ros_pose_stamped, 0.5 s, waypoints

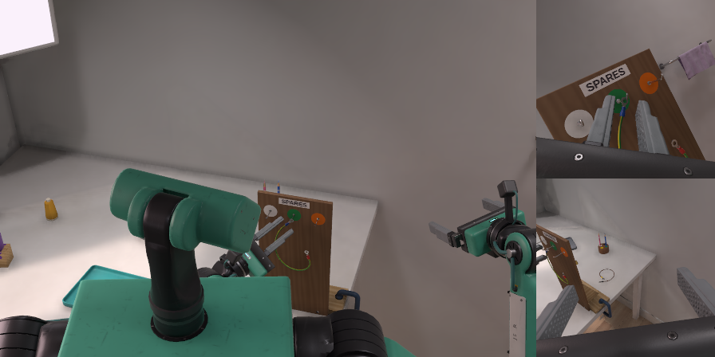R 416 -498 1165, 89 33 -33, 39 -91 15, 110. L 578 -162 1020, 57 -77 29, -51 -61 -60, 24. Base. Camera -699 -132 2008, 83 0 -56, -1 -100 -2
right_pose: {position: {x: 0.4162, y: -0.4978, z: 1.1652}, orientation: {x: -0.787, y: -0.207, z: -0.578, w: 0.055}}
right_gripper: {position: 0.1100}
left_pose: {position: {x: 0.5776, y: -0.1619, z: 1.0202}, orientation: {x: 0.410, y: -0.430, z: 0.798, w: 0.100}}
left_gripper: {position: 0.0240}
base: {forward: 0.0000, left: 0.0000, turn_left: 0.000}

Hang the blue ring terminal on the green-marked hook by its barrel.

right_pose: {position: {x: 0.4160, y: -0.4976, z: 1.1653}, orientation: {x: -0.787, y: -0.207, z: -0.579, w: 0.054}}
left_pose: {position: {x: 0.5269, y: -0.1287, z: 1.0135}, orientation: {x: 0.408, y: -0.428, z: 0.800, w: 0.100}}
left_gripper: {position: 0.0406}
base: {forward: -0.0001, left: -0.0002, turn_left: 0.000}
